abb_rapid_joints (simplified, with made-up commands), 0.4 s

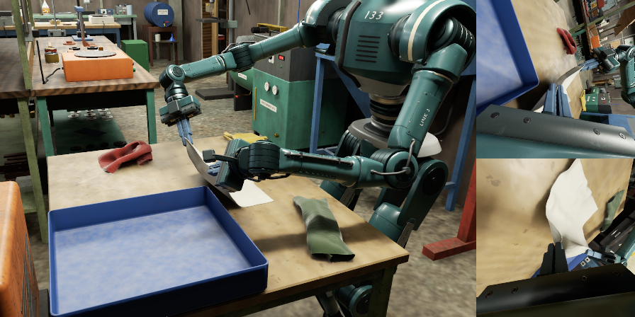R joints 59 40 -65 71 106 -70 148, 543 -156 108, -1 67 -75, -78 47 42, 2. L joints 28 13 -14 77 76 -76 -14, 541 58 105, 18 -88 -45, -50 -47 73, 2. Torso joints 434. Base. Camera 873 958 518, -37 -85 -37, -92 40 2
T_ROB_R: MoveAbsJ [59.5,39.9,-65.2,71.3,106.3,-70.0,147.6], v10, fine, tool0;
T_ROB_R: g_MoveTo 2.0;
T_ROB_L: MoveAbsJ [28.4,12.6,-14.4,77.5,76.5,-76.1,-13.7], v10, fine, tool0;
T_ROB_L: g_MoveTo 2.0;
Set_torso [434.1];
Set_base [0.0,0.0,0.0];

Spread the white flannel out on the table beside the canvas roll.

T_ROB_R: MoveAbsJ [57.5,42.5,-64.2,76.8,105.1,-68.0,140.5], v60, fine, tool0;
T_ROB_R: g_MoveTo 3.9;
T_ROB_L: MoveAbsJ [28.1,14.4,-16.4,80.1,76.5,-77.5,-24.2], v40, fine, tool0;
T_ROB_L: g_MoveTo 4.0;
Set_base [0.2,0.0,0.0];
